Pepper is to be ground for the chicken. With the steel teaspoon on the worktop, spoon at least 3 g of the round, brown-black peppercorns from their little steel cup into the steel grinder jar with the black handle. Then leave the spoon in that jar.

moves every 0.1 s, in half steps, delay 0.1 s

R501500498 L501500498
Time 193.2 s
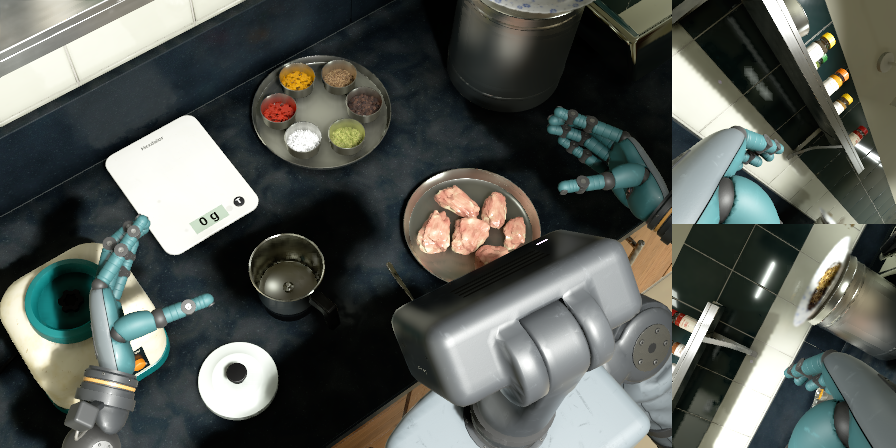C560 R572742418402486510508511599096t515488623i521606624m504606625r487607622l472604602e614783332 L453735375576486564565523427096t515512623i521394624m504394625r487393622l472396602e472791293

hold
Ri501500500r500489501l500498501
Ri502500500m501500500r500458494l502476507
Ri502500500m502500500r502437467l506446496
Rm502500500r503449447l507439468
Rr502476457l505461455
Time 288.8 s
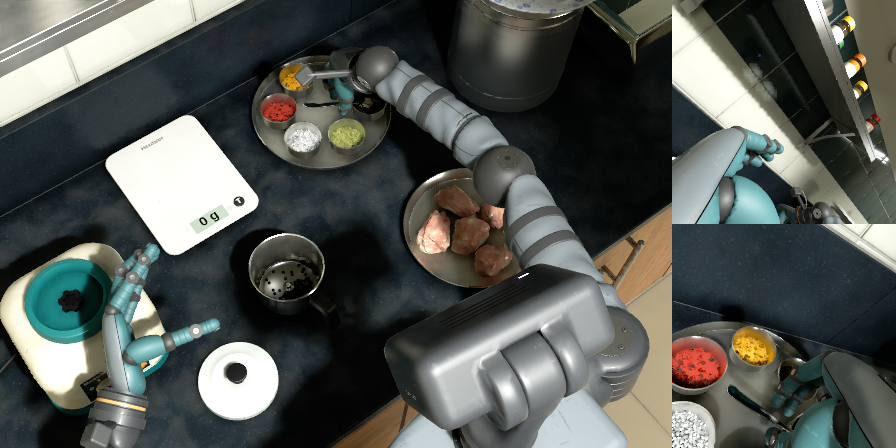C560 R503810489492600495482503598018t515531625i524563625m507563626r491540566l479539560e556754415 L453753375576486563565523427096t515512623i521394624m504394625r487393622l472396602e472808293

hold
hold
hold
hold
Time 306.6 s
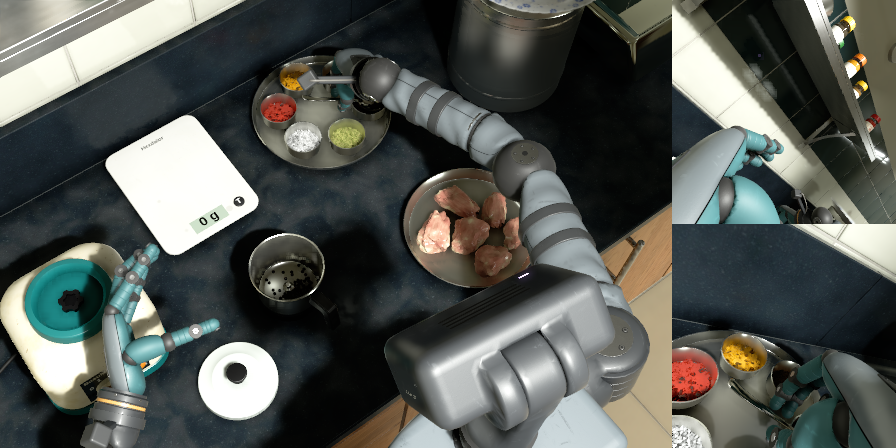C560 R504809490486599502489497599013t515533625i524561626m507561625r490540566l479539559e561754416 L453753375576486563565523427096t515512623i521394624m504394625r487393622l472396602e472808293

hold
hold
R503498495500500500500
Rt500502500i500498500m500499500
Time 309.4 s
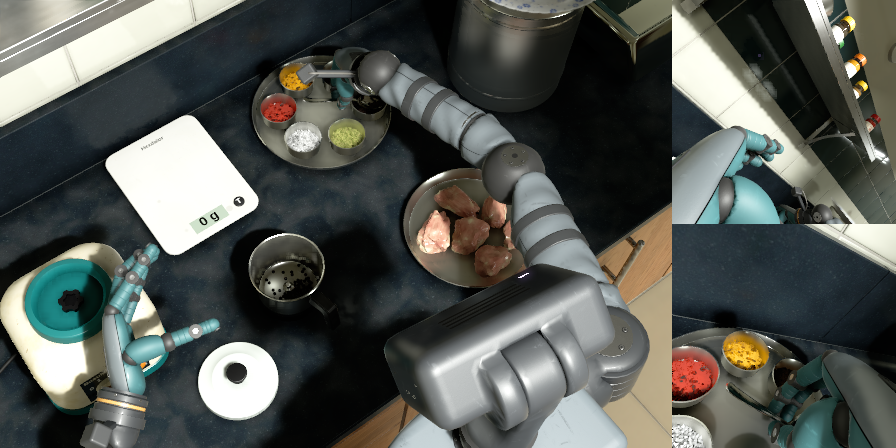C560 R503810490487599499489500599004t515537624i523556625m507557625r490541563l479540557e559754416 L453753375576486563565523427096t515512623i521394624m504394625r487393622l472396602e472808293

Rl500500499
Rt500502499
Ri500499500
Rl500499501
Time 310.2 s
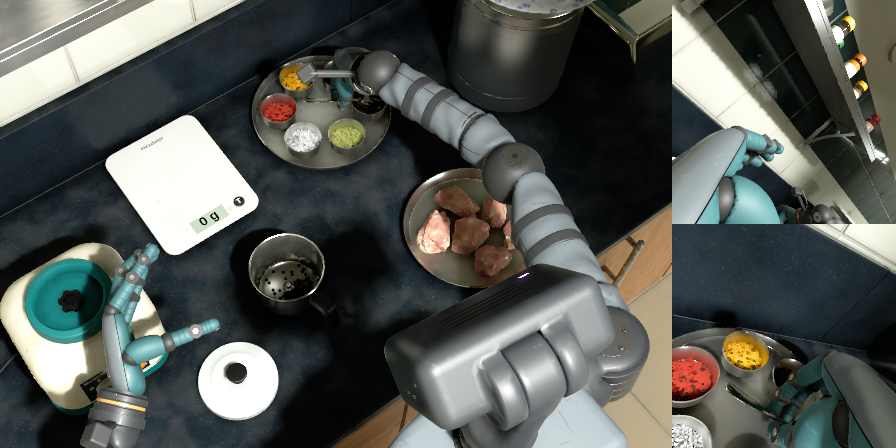C560 R503810490487599499489500599005t515537625i524556626m507556625r490541564l479539557e559754416 L453753375576486563565523427096t515512623i521394624m504394625r487393622l472396602e472808293

Rl500500501
hold
Rr500499501
hold
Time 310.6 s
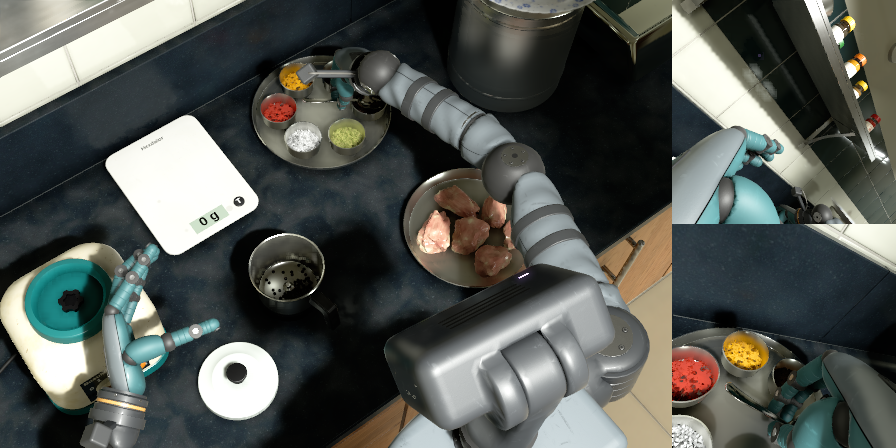C560 R503810490487599499489500599005t515537625i524556626m507556625r490541564l478539558e559754416 L453753375576486563565523427096t515512623i521394624m504394625r487393622l472396602e472808293

hold
hold
hold
hold
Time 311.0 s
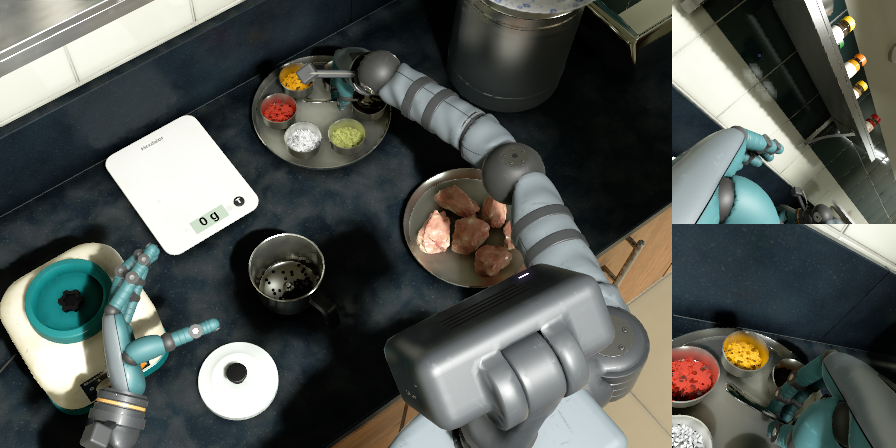C560 R503810490487599499489500599005t515537625i524556626m507556625r490540565l478539558e559754416 L453753375576486563565523427096t515512623i521394624m504394625r487393622l472396602e472808293

hold
hold
hold
hold
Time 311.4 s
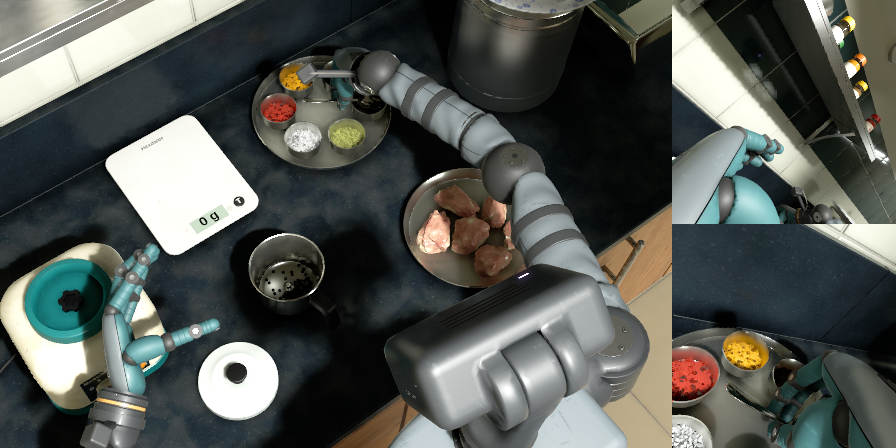C560 R503810490487599499489500599005t515537625i524556626m507556625r490540565l478539558e559754416 L453753375576486563565523427096t515512623i521394624m504394625r487393622l472396602e472808293

hold
hold
hold
hold
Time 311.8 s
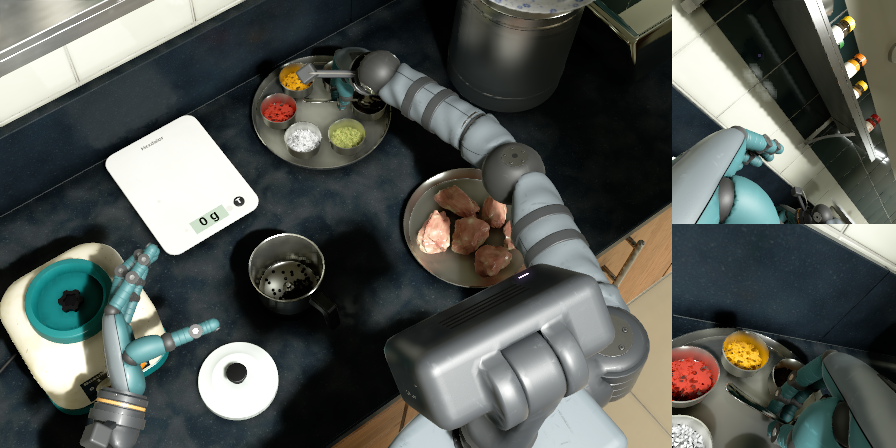C560 R503810490487599499489500599005t515537625i524556626m507556625r490540565l478539558e559754416 L453753375576486563565523427096t515512623i521394624m504394625r487393622l472396602e472808293

hold
hold
hold
hold
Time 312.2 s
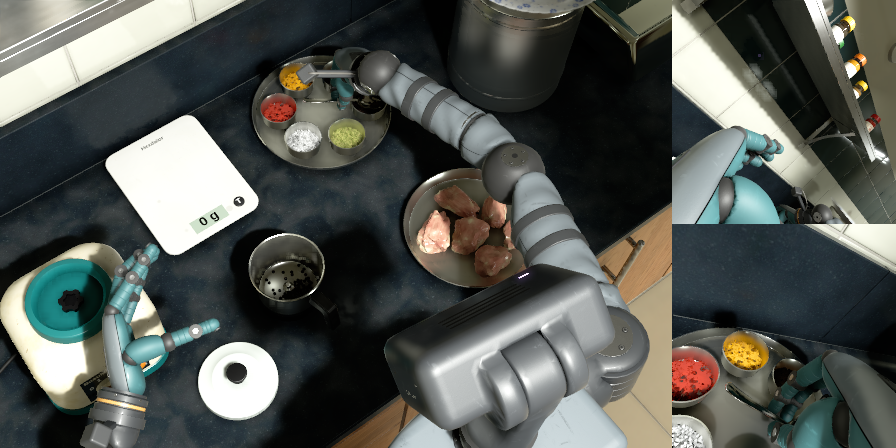C560 R503810490487599499489500599005t515537625i524556626m507556625r490540565l478539558e559754416 L453753375576486563565523427096t515512623i521394624m504394625r487393622l472396602e472808293

hold
hold
hold
hold
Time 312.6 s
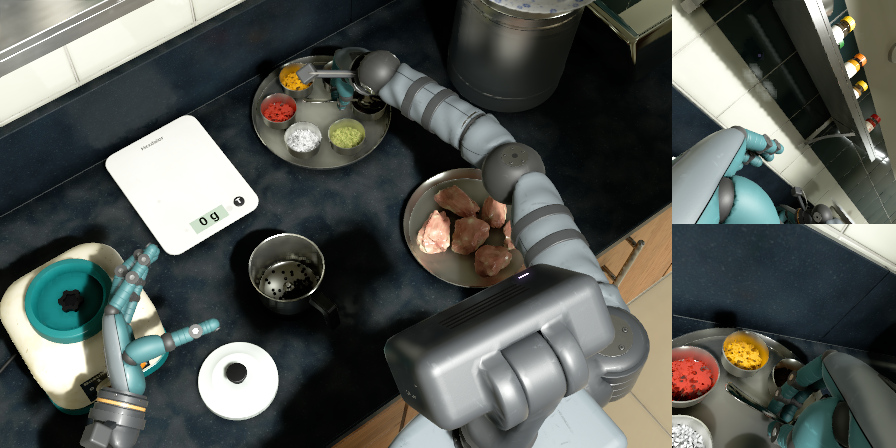C560 R503810490487599499489500599005t515537625i524556626m507556625r490540565l478539558e559754416 L453753375576486563565523427096t515512623i521394624m504394625r487393622l472396602e472808293

hold
hold
hold
hold
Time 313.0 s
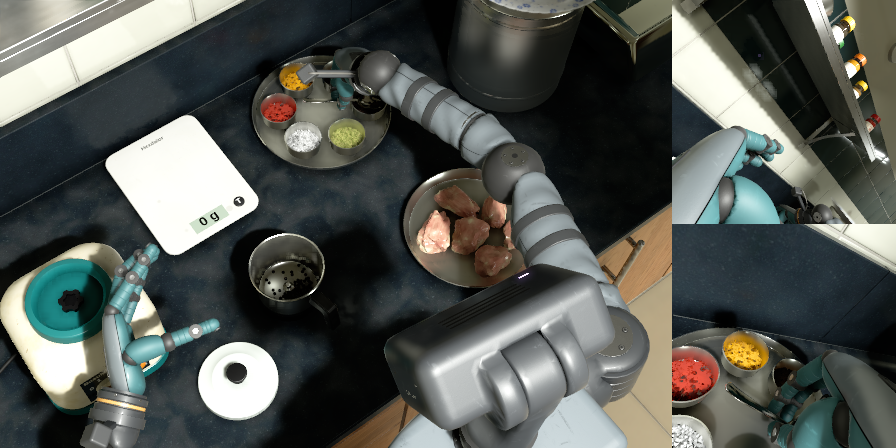C560 R503810490487599499489500599005t515537625i524556626m507556625r490540565l478539558e559754416 L453753375576486563565523427096t515512623i521394624m504394625r487393622l472396602e472808293

Rt500502499
Rt501507498i500497499m499497499r500501499l501500499
Rt501508498i500496499r500500497l501501497
hold
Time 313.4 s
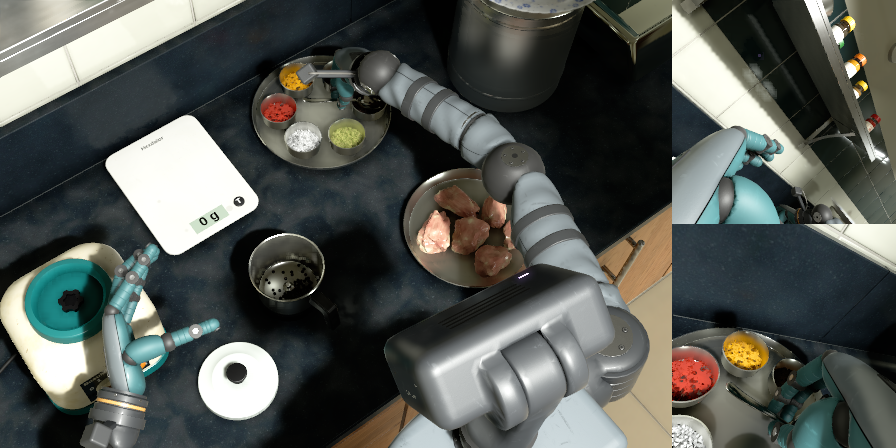C560 R503810490487599499489500599003t515538624i524556626m506556625r490540563l479540556e559754416 L453753375576486563565523427096t515512623i521394624m504394625r487393622l472396602e472808293

Ri499496499m500497499r500500497
Rr500500497l500500498
Rl500500498
hold
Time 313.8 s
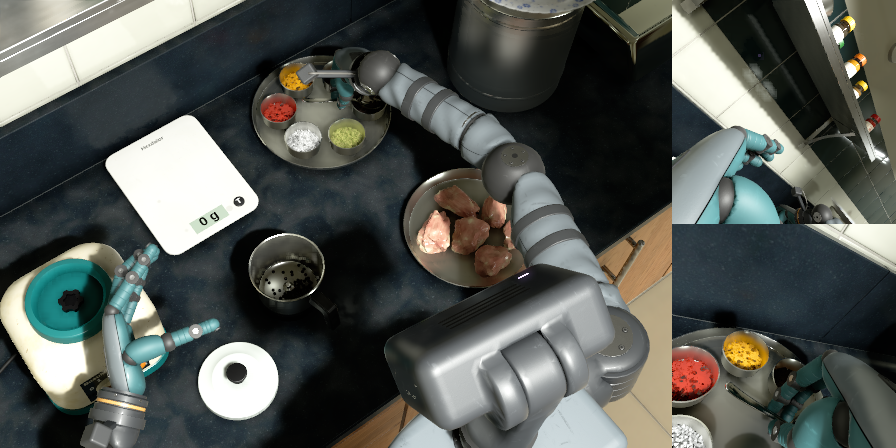C560 R503810490487599499489500599003t515538624i524556626m506556625r490540560l479540554e559754416 L453753375576486563565523427096t515512623i521394624m504394625r487393622l472396602e472808293

Rr500501498l500501498
hold
hold
Rr499501499
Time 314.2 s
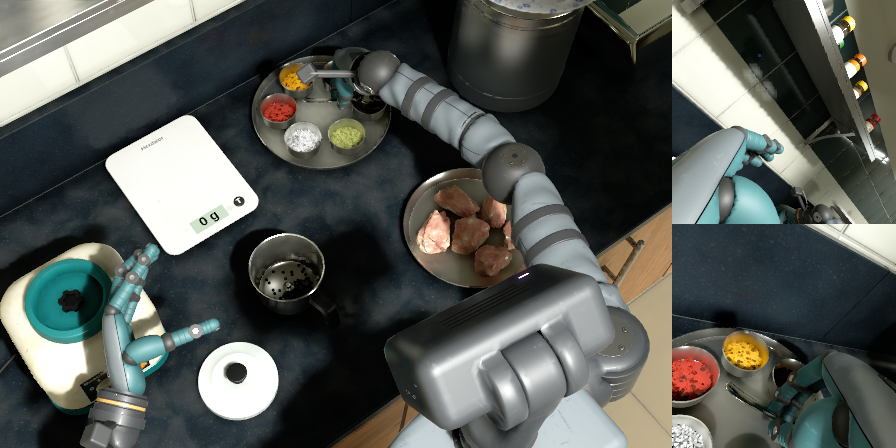C560 R503810490487599499489500599003t515538624i524556626m506556625r491541558l478541552e559754416 L453753375576486563565523427096t515512623i521394624m504394625r487393622l472396602e472808293

hold
hold
hold
hold
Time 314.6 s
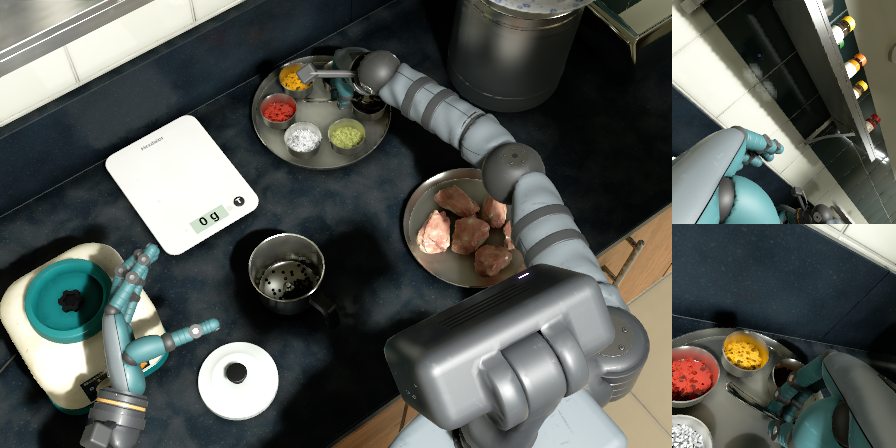C560 R503810490487599499489500599003t515538624i524556626m506556625r490542558l478541552e559754416 L453753375576486563565523427096t515512623i521394624m504394625r487393622l472396602e472808293

hold
hold
hold
hold
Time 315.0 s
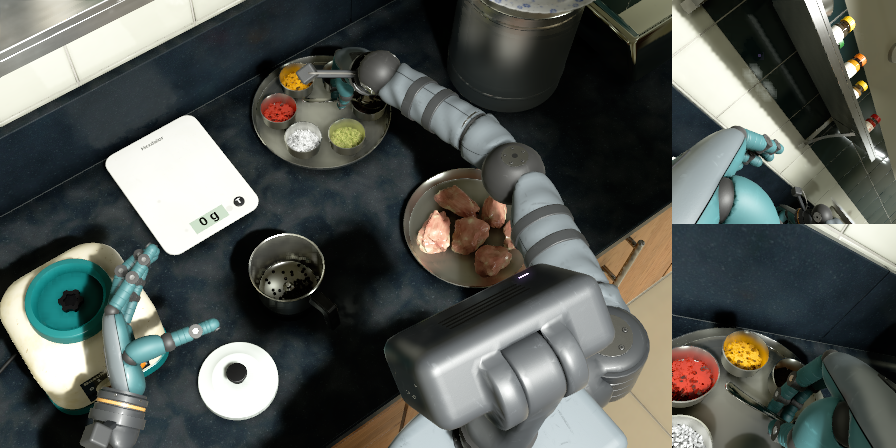C560 R503810490487599499489500599003t515538624i524556626m506556625r490542558l478541552e559754416 L453753375576486563565523427096t515512623i521394624m504394625r487393622l472396602e472808293

hold
hold
hold
hold
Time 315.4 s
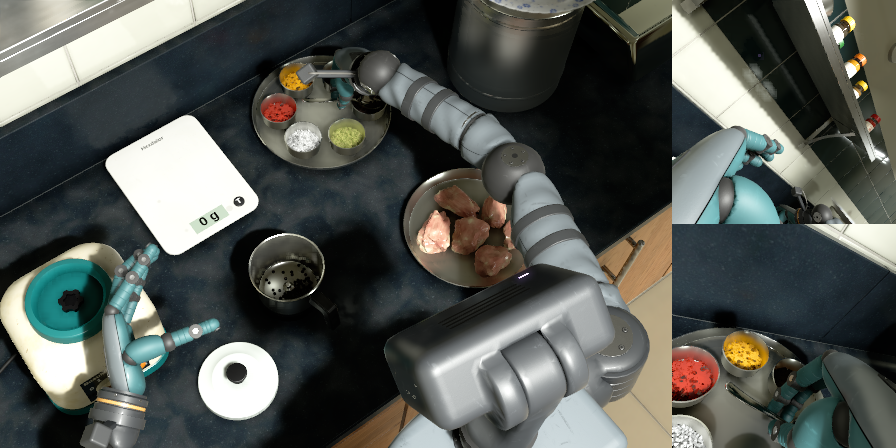C560 R503810490487599499489500599003t515538624i524556626m506556625r490542558l478541552e559754416 L453753375576486563565523427096t515512623i521394624m504394625r487393622l472396602e472808293

hold
hold
hold
hold
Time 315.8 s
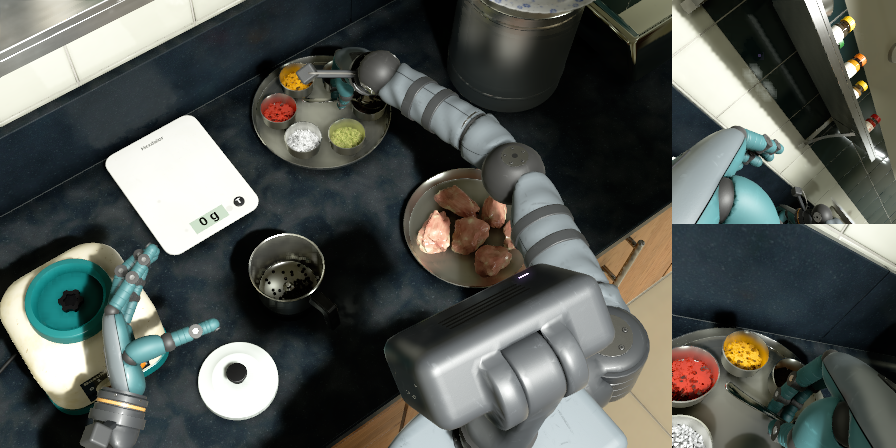C560 R503810490487599499489500599003t515538624i524556626m506556625r490542558l478541552e559754416 L453753375576486563565523427096t515512623i521394624m504394625r487393622l472396602e472808293

hold
hold
hold
hold
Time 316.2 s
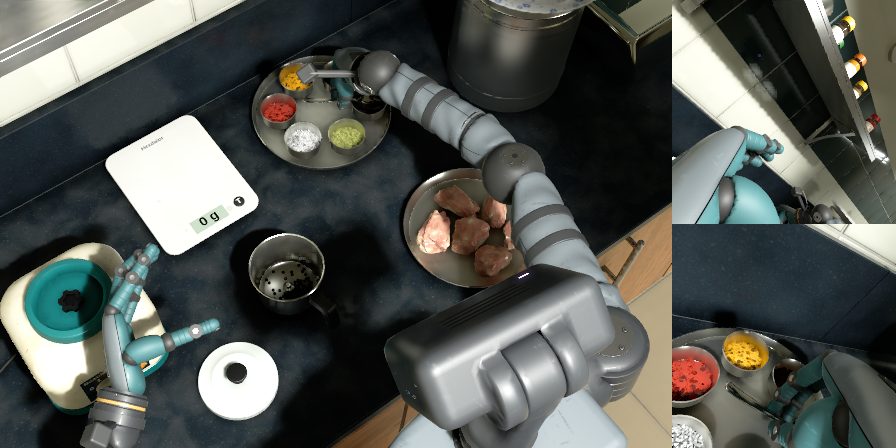C560 R503810490487599499489500599003t515538624i524556626m506556625r490542558l478541552e559754416 L453753375576486563565523427096t515512623i521394624m504394625r487393622l472396602e472808293

hold
hold
hold
hold
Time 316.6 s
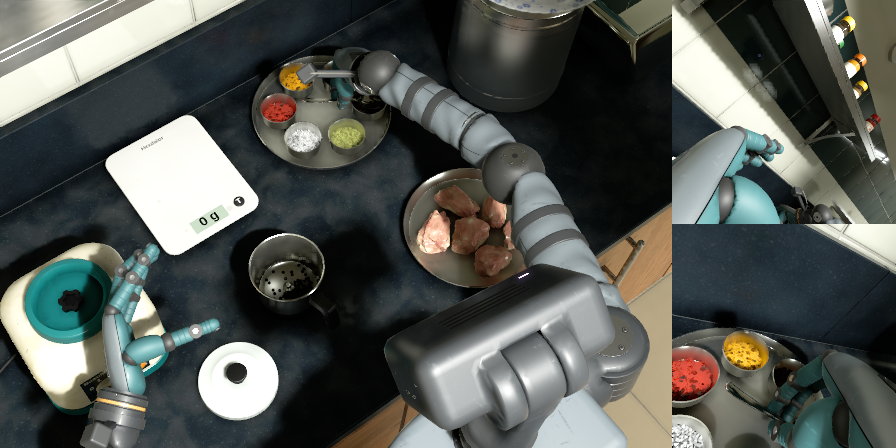C560 R503810490487599499489500599003t515538624i524556626m506556625r490542558l478541552e559754416 L453753375576486563565523427096t515512623i521394624m504394625r487393622l472396602e472808293

hold
hold
Rt500507497i499496498r500501500
hold
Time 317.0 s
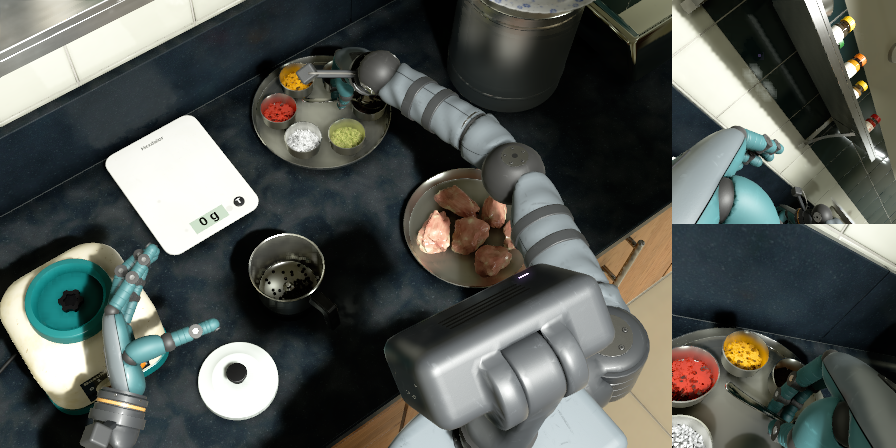C560 R503810490487599499489500599003t515538624i524556626m506556625r490542558l478541552e559754416 L453753375576486563565523427096t515512623i521394624m504394625r487393622l472396602e472808293

hold
hold
hold
hold
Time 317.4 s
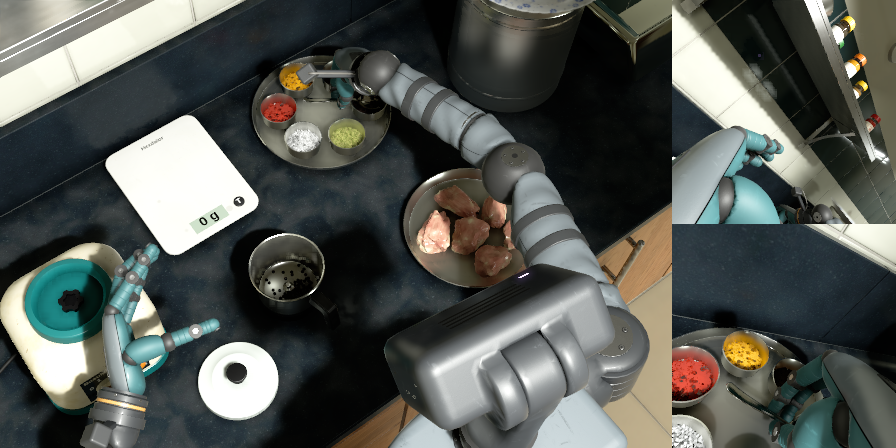C560 R503810490487599499489500599003t514538624i524556625m506556625r490542558l478541552e559754416 L453753375576486563565523427096t515512623i521394624m504394625r487393622l472396602e472808293

hold
hold
hold
hold
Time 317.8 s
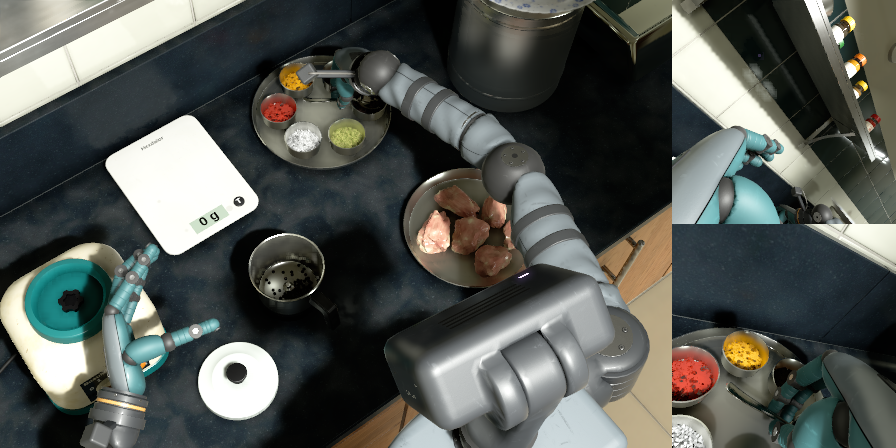C560 R503810490487599499489500599003t514538624i524556625m506556625r490542558l478541552e559754416 L453753375576486563565523427096t515512623i521394624m504394625r487393622l472396602e472808293

hold
hold
hold
hold
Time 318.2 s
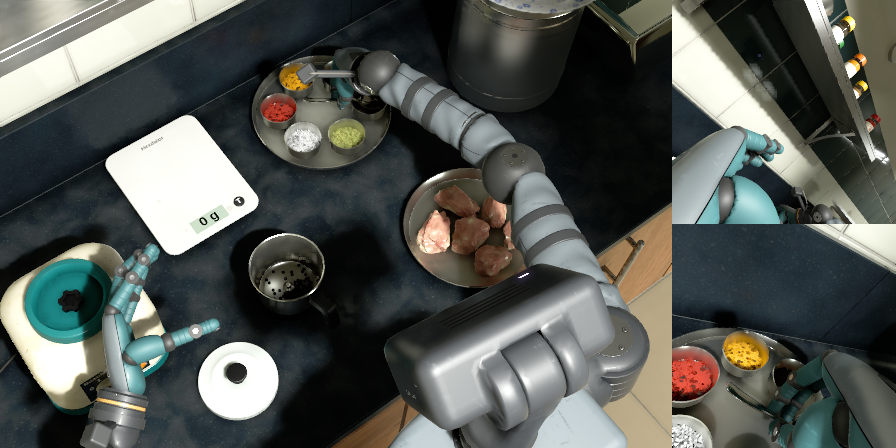C560 R503810490487599499489500599003t514538624i524556625m506556625r490542558l478541552e559754416 L453753375576486563565523427096t515512623i521394624m504394625r487393622l472396602e472808293

hold
hold
hold
hold
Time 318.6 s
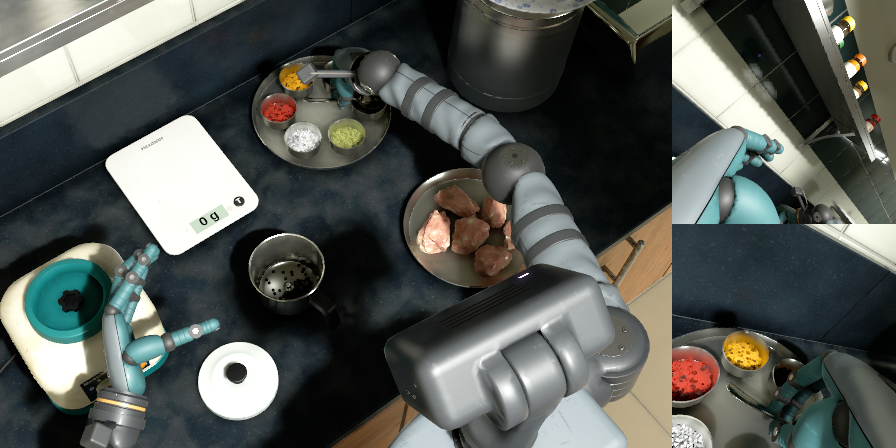C560 R503810490487599499489500599003t514538624i524556625m506556625r490542558l478541552e559754416 L453753375576486563565523427096t515512623i521394624m504394625r487393622l472396602e472808293

hold
Rt501506498m500496498
hold
hold
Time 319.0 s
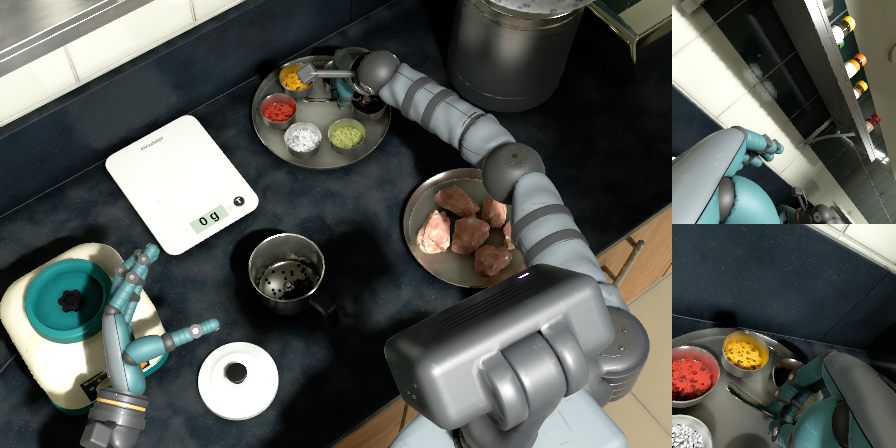C560 R503810490487599499489500599003t515538624i524555625m506555625r490542558l478541552e559754416 L453753375576486563565523427096t515512623i521394624m504394625r487393622l472396602e472808293

hold
hold
hold
hold
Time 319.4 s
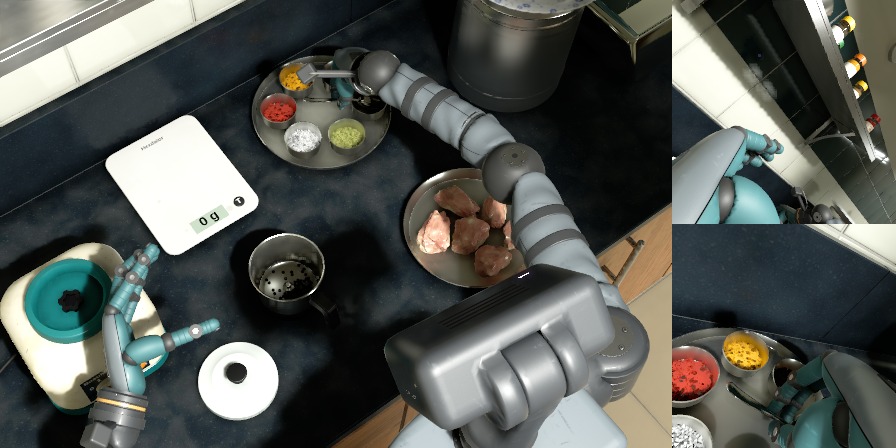C560 R503810490487599499489500599003t515538624i524555625m507555625r490542558l478541552e559754416 L453753375576486563565523427096t515512623i521394624m504394625r487393622l472396602e472808293

hold
hold
hold
hold
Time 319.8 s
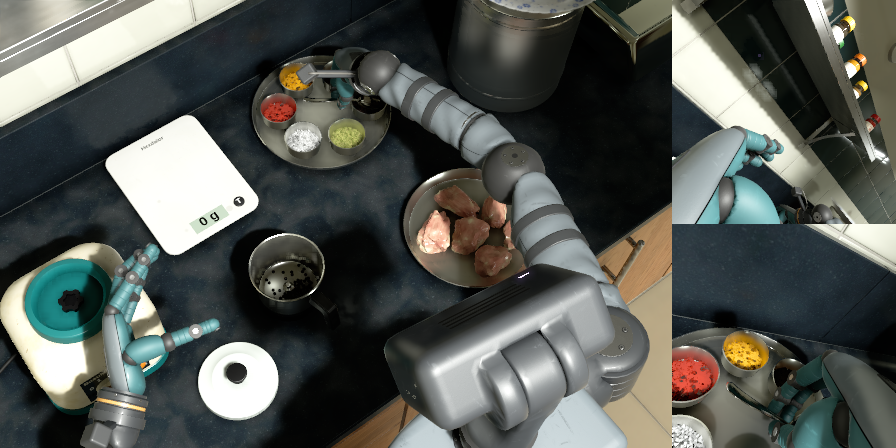C560 R503810490487599499489500599003t515538624i524555625m507555625r490542558l478541552e559754416 L453753375576486563565523427096t515512623i521394624m504394625r487393622l472396602e472808293

hold
hold
hold
hold
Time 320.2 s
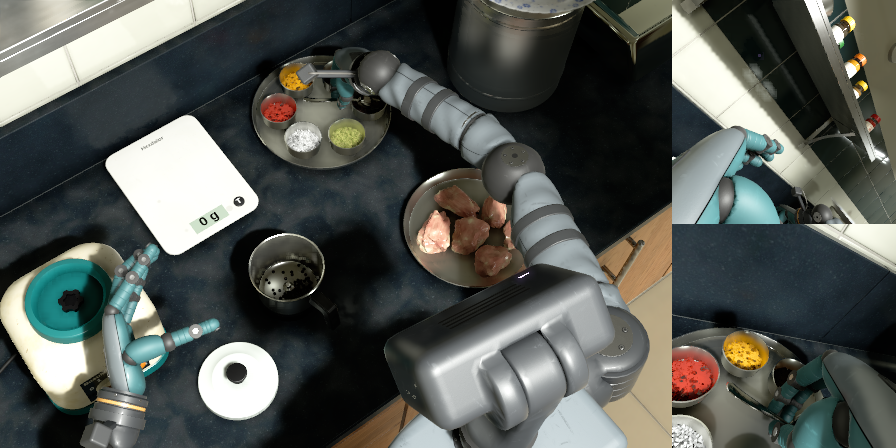C560 R503810490487599499489500599003t515538624i524555625m507555625r490542558l478541552e559754416 L453753375576486563565523427096t515512623i521394624m504394625r487393622l472396602e472808293

hold
hold
hold
R503496495503500499500
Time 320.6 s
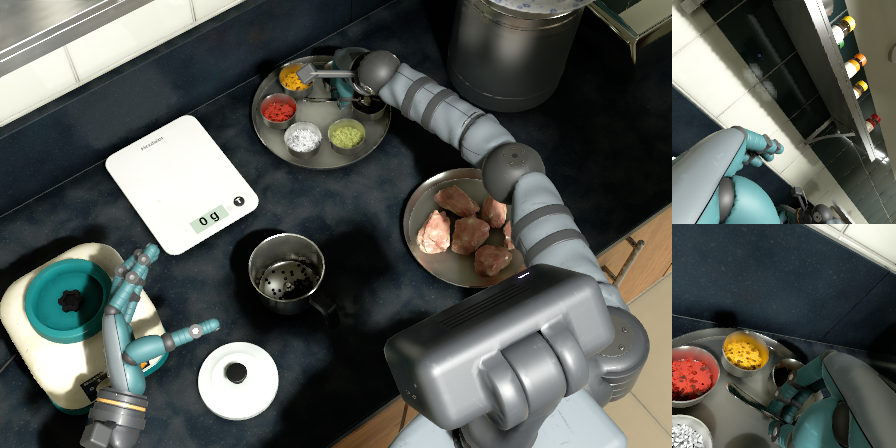C560 R503810490487599499489500599003t515538624i524555625m507555625r490542558l478541552e559754416 L453753375576486563565523427096t515512623i521394624m504394625r487393622l472396602e472808293

R501496494505500496500
R501496494509502491500
R497496492514504487500
R497496492515504485500
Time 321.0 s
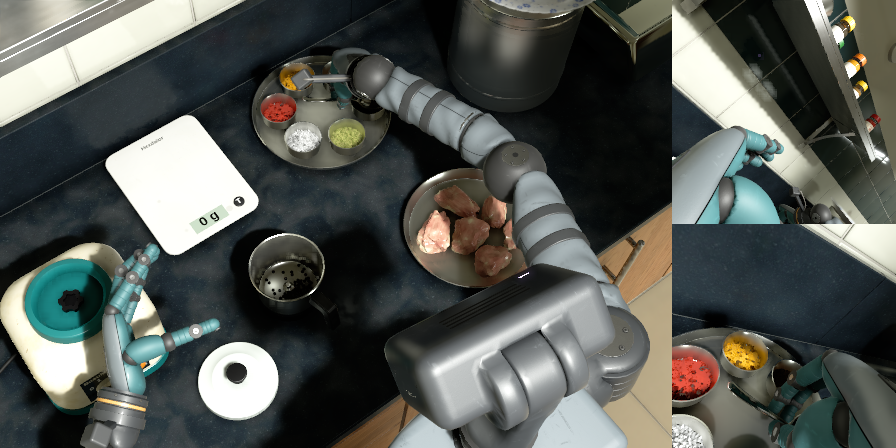C560 R503809490493600505491494599003t515538624i524555625m507555625r490542558l478541552e559753416 L453753375576486563565523427096t515512623i521394624m504394625r487393622l472396602e472808293

R497496494513502484500
R497496496508500484500
R496496495506500485500
R498492495504500484500
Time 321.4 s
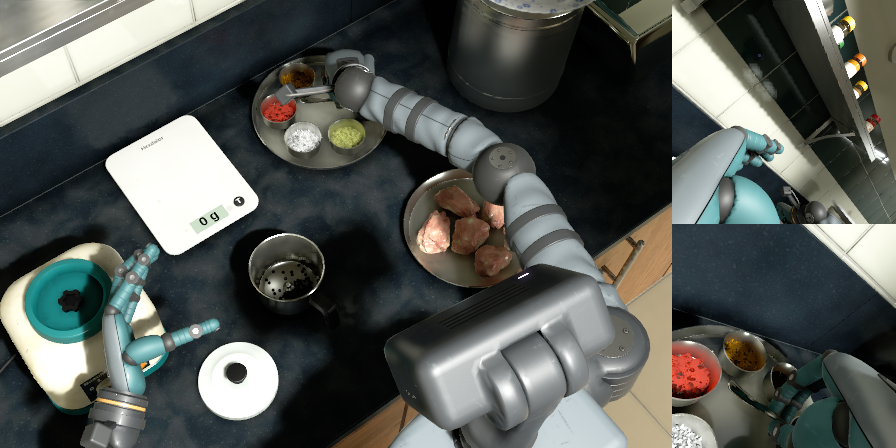C560 R502809489506599513490488599003t515538624i524555625m507555625r490542558l478541552e554753414 L453753375576486563565523427096t515512623i521394624m504394625r487393622l472396602e472808293

R498488495502500488500
R498486495501500494500
R500484496
R502486496
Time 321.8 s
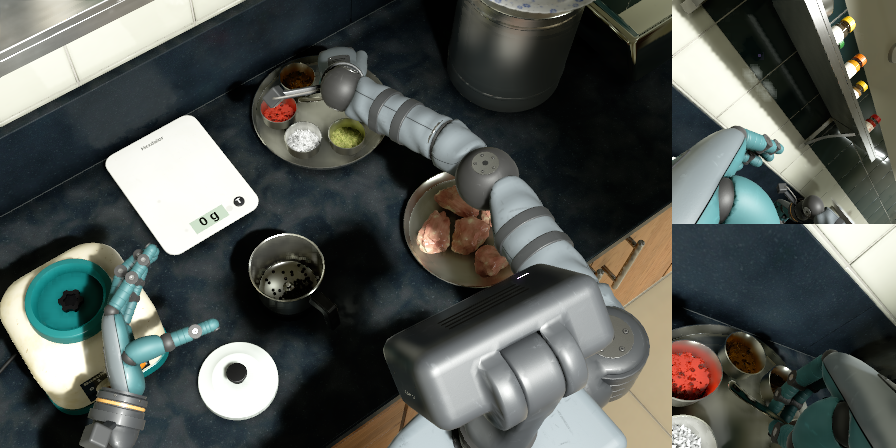C560 R502806489511599513490488599003t515538624i524555625m507555625r490542558l478541552e550752413 L453753375576486563565523427096t515512623i521394624m504394625r487393622l472396602e472808293

R503490495
hold
hold
hold
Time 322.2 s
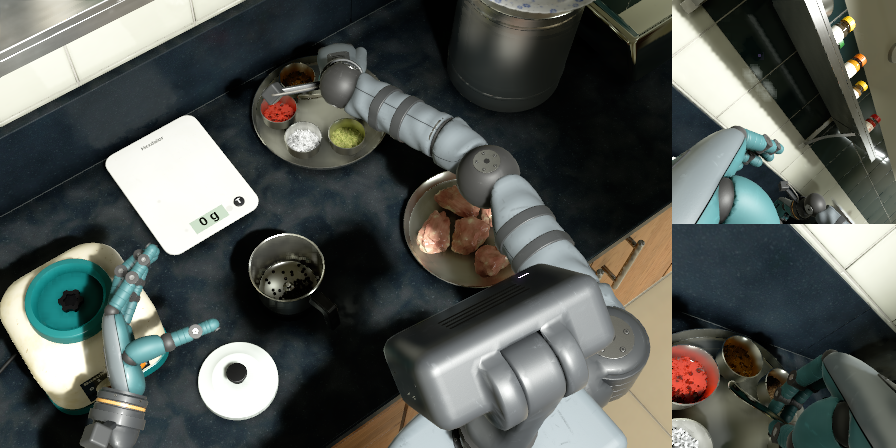C560 R501805489511599513489488599003t515538624i524555625m507555625r490542558l478541552e550751413 L453753375576486563565523427096t515512623i521394624m504394625r487393622l472396602e472808293

hold
hold
R505500496
hold
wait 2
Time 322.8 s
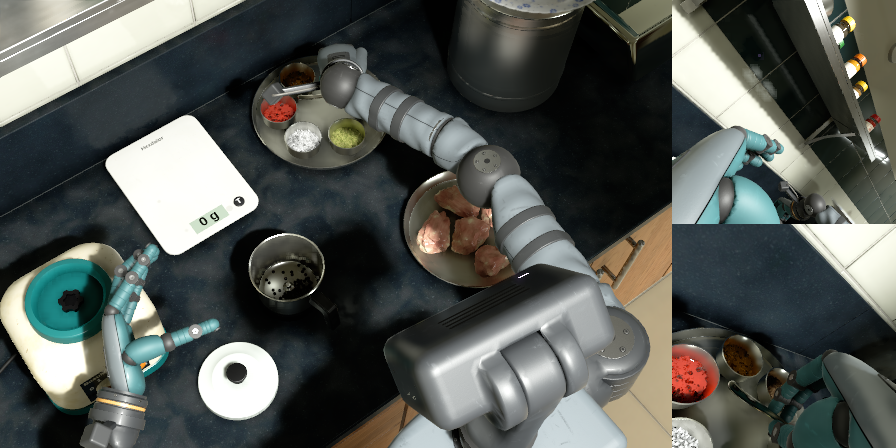C560 R502805489511599513489488599003t515538624i524555625m507555625r490542558l478541552e550751413 L453753375576486563565523427096t515512623i521394624m504394625r487393622l472396602e472808293

R504496493499500497500
R501494489500498496500
R495490484501496494500
R494486477501496489500e488488496
R491482466501492489500e501478503
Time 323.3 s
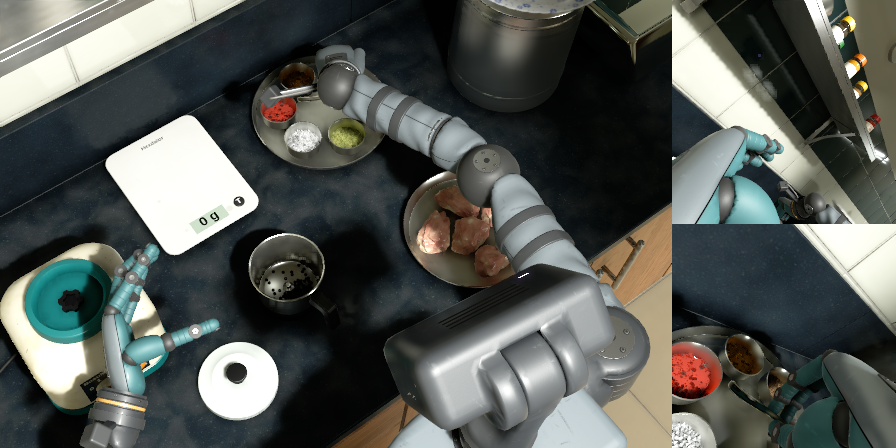C560 R501804487515598514487488598003t515538624i524555625m507555625r490542558l478541552e549749413 L453753375576486563565523427096t515512623i521394624m504394625r487393622l472396602e472808293

R488478455501488489500
R486474441500484491500
R482470427501480494500
R480466415499476497500
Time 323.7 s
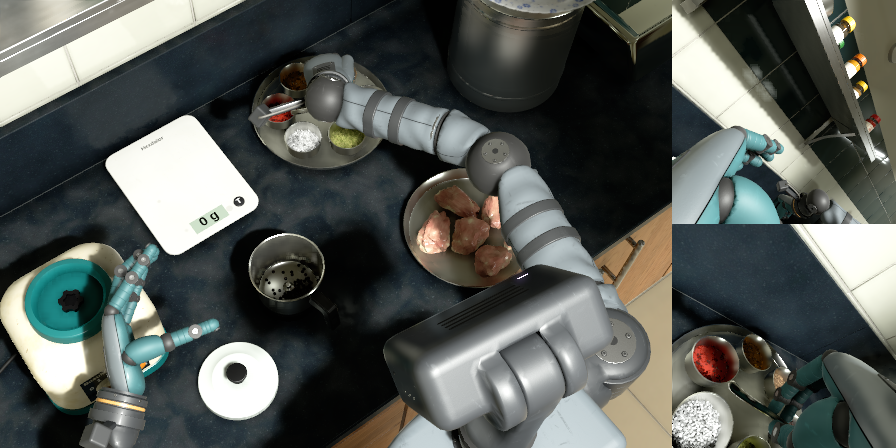C560 R497799477520597517476488596003t515538624i524555625m507555625r490542558l478541552e556743415 L453753375576486563565523427096t515512623i521394624m504394625r487393622l472396602e472808293

R478464405498474499500
R477464402498472499500
R476464404497472501500e516470499
R476468404497474501500e508472497
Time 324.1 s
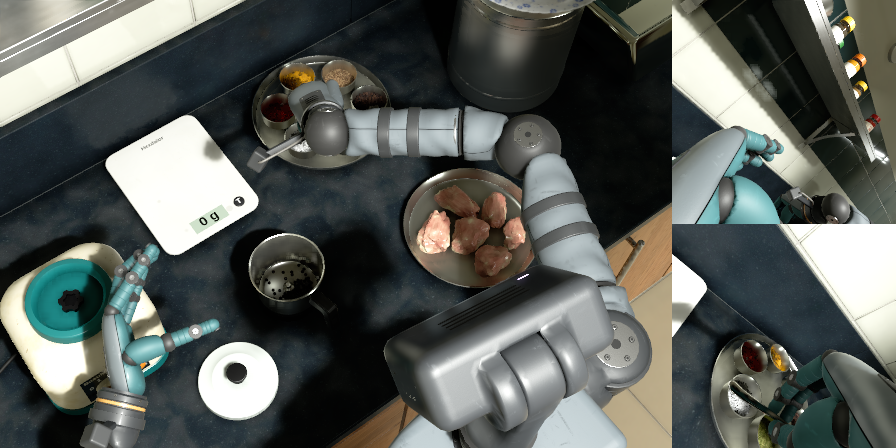C560 R492792457518596520457489590003t515538624i524555625m507555625r490542558l478541552e562736416 L453753375576486563565523427096t515512623i521394624m504394625r487393622l472396602e472808293

R478474405497474501500e504480497
R480482406496472503500e505486498
R481488407495472504500
R481492408494472506500
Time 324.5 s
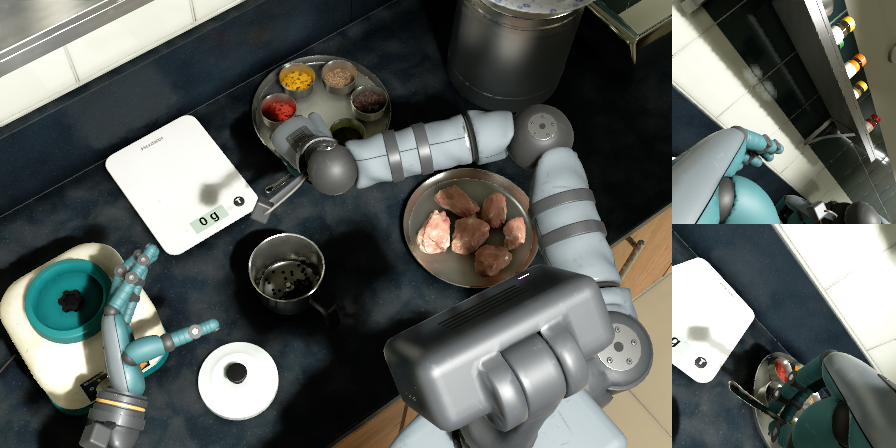C560 R487787436512597522440489579003t515538624i524555625m507555625r490542558l478541552e563732416 L453753375576486563565523427096t515512623i521394624m504394625r487393622l472396602e472808293

R482494409493472505500
R484496410494472503500
R486496411494474503500
R488496417493476505500e488496496
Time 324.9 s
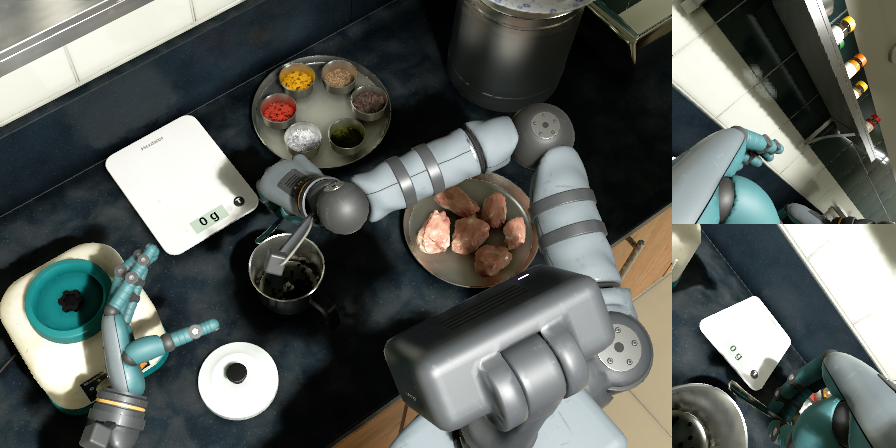C560 R483786416504598520425490565003t515538624i524555625m507555625r490542558l478541552e562732415 L453753375576486563565523427096t515512623i521394624m504394625r487393622l472396602e472808293

R488496424492476507500e492498498
R489494435489478508500e497502501
R493494444485482508500e504504502
R497494455485484508500
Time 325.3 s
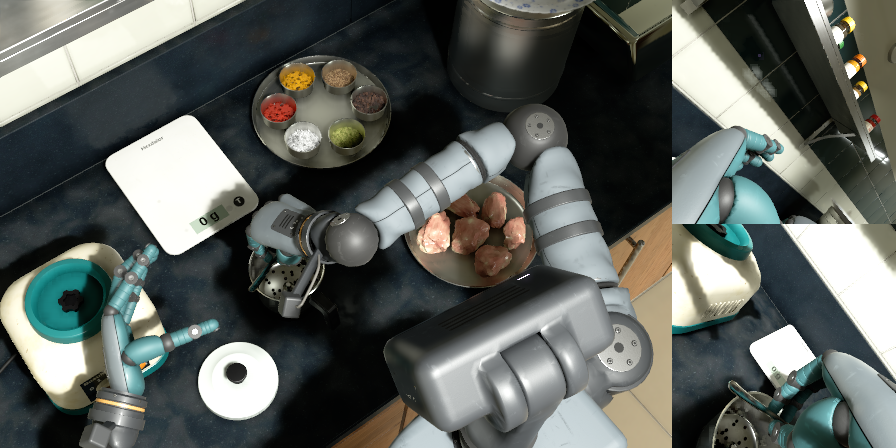C560 R479785400496599513415490552003t515538624i524555625m507555625r490542558l478541552e561732415 L453753375576486563565523427096t515512623i521394624m504394625r487393622l472396602e472808293

R497494467486488509500i499498500
R498496478490492506500
R500498487494496503500
hold
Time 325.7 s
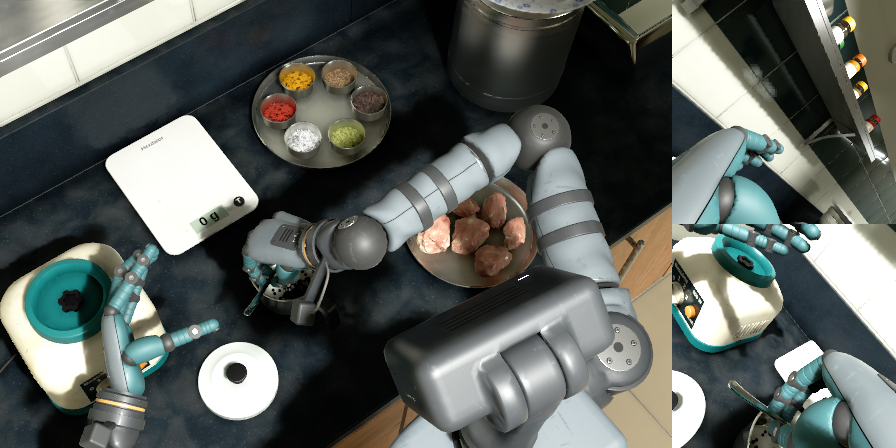C560 R478784393490599503412490546003t515538624i523556626m507555625r490542558l478541552e562733416 L453753375576486563565523427096t515512623i521394624m504394625r487393622l472396602e472808293

hold
hold
hold
hold
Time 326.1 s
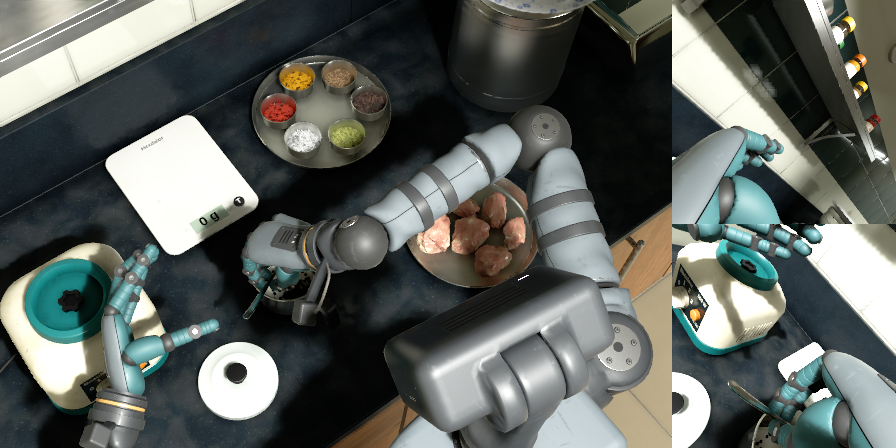C560 R478784393490599503412490546003t515538624i523556626m507555625r490542558l478541552e563733416 L453753375576486563565523427096t515512623i521394624m504394625r487393622l472396602e472808293

R502500501
R501500503
R502500501500498500500t501506499i500496499
hold
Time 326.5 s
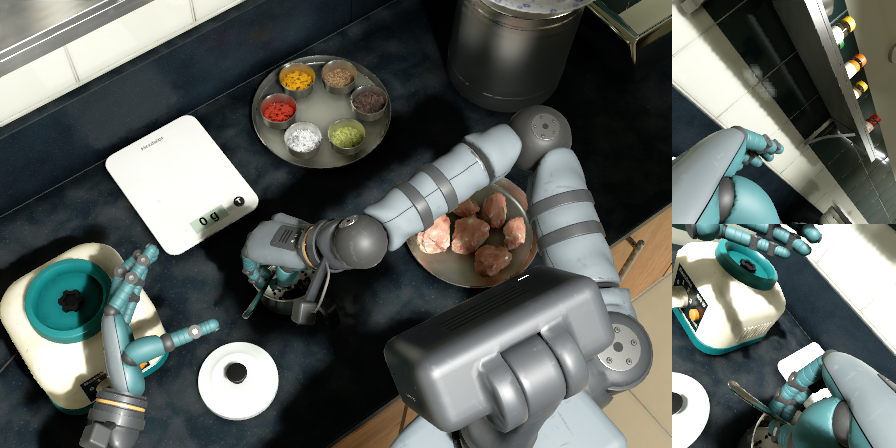C560 R478784394490599503412490546003t515538624i523556626m507555625r490542558l478541552e563734416 L453753375576486563565523427096t515512623i521394624m504394625r487393622l472396602e472808293

hold
R504496500496500503500
R504494502493500505500
R505494503486500509500
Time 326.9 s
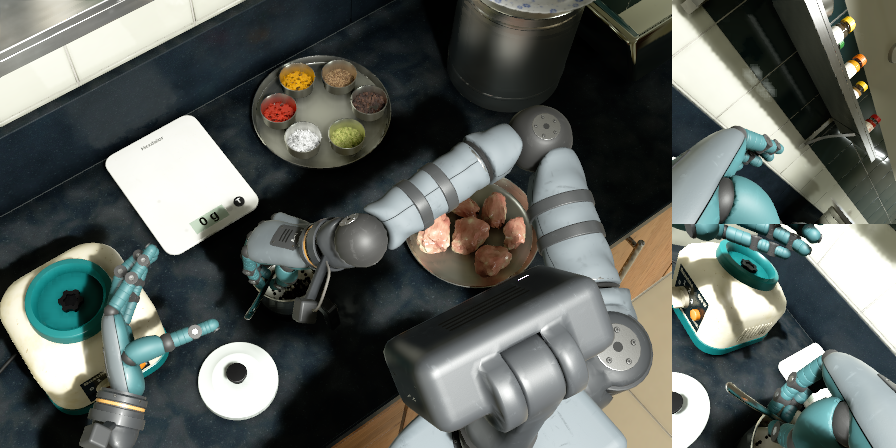C560 R478783394489599500412490546003t515538624i524555626m507555625r490542558l478541552e564734416 L453753375576486563565523427096t515512623i521394624m504394625r487393622l472396602e472808293

R505492503478500511500
R508492506473500513500
R509492509471498516500
R509492509470498518500
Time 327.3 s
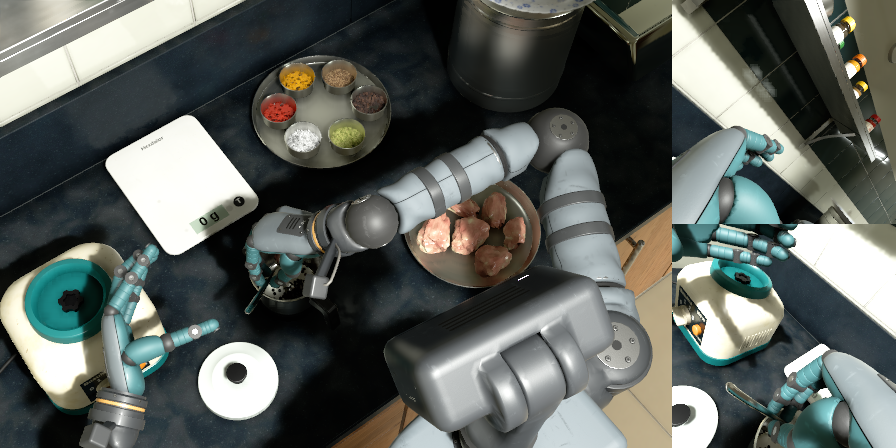C560 R478782394479596481412490547003t515538624i524555626m507555625r490542558l478541552e573739418 L453753375576486563565523427096t515512623i521394624m504394625r487393622l472396602e472808293

R508490511468500517500
R508492511468500517500
R510494512468500517500
R510496515467500514500
